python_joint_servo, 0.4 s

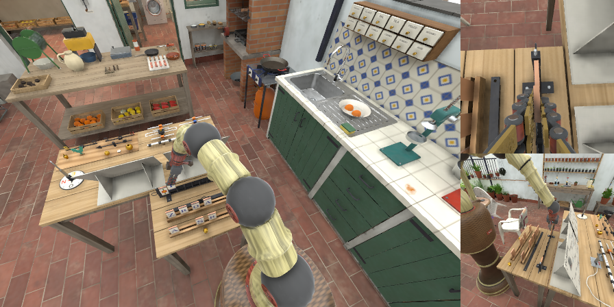R joints -7 47 30 64 39 39 -106, 725 201 150, 4 40 -92, 99 -11 -1, 7. Torso joints 415. Base. Camera 52 158 1102, 57 -30 -77, -46 -89 0
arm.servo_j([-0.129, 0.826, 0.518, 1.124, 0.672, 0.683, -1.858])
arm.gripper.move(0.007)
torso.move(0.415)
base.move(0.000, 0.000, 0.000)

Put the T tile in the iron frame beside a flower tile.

arm.servo_j([-0.129, 0.880, 0.532, 1.086, 0.696, 0.658, -1.888])
arm.gripper.move(0.000)
